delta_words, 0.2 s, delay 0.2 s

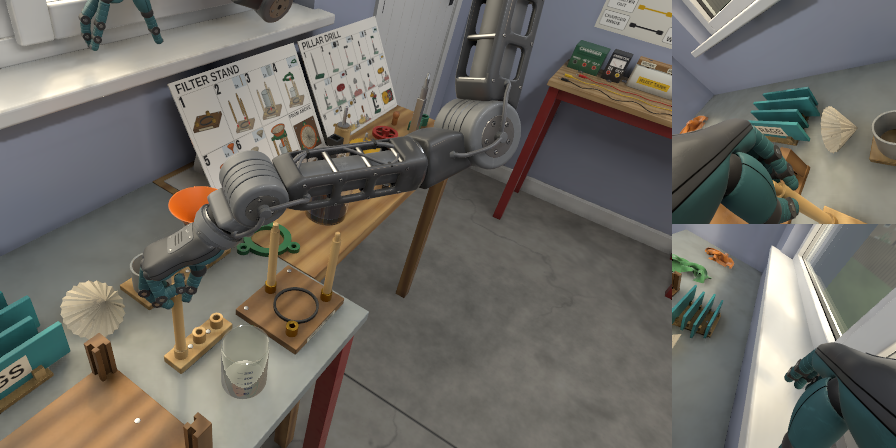R -344 353 915, 0 100 0, -81 0 -58, 96, tips 15 -12 123, 21 106 124, 4 106 125, -13 107 122. L -155 551 479, 1 100 -1, 97 -1 26, 8, tips 15 -35 124, 24 -56 125, 6 -59 125, -10 -40 59. Base. Camera 1489, 9 62 78, 99 -14 0

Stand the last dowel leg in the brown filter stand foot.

R right 0 L right 19 up 42 away 19 close 8t501491497i499504498m500505498r500499498
